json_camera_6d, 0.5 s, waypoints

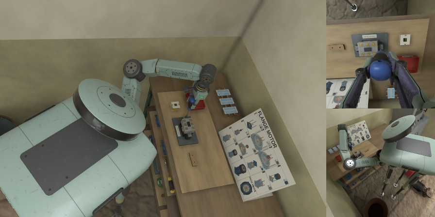R 156 -29 1367, -19 51 84, -15 -86 49, 31. Base. Camera 1341, 19 -52 -83
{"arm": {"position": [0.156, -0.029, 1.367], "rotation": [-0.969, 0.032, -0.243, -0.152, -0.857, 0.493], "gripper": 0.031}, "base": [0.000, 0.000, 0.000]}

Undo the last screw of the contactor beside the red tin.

{"arm": {"position": [0.155, -0.025, 1.372], "rotation": [-0.971, 0.026, -0.237, -0.144, -0.858, 0.493], "gripper": 0.022}, "base": [0.000, 0.000, 0.000]}
